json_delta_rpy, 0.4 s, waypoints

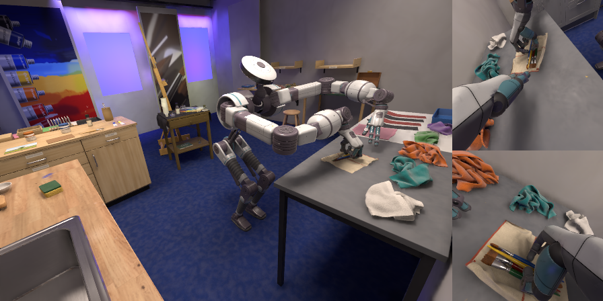R 710 158 818, -17 7 -98, 94 -28 -18, 7, tips 24 37 133, 27 73 135, 9 56 81. L 730 458 864, -8 23 -97, -34 91 24, 35, tips 73 -128 92, 38 -177 119, 6 -189 126. Base. Camera 1107 -1068 1407, -72 57 -41, 65 76 -8

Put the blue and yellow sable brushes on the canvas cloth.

{"right": {"position": {"x": 0.0, "y": 0.0, "z": -5.8}, "grip": 0.00, "thumb": {"thumb_x": 0.6, "thumb_y": 3.6, "thumb_z": -1.3}, "index": {"index_x": 1.1, "index_y": -2.8, "index_z": -1.6}, "middle": {"middle_x": 0.0, "middle_y": -0.8, "middle_z": 0.6}}, "left": {"thumb": {"thumb_x": -0.3, "thumb_y": -0.1, "thumb_z": 0.0}, "index": {"index_x": -0.1, "index_y": 0.4, "index_z": 1.0}, "middle": {"middle_x": 0.0, "middle_y": 0.1, "middle_z": 0.2}}}
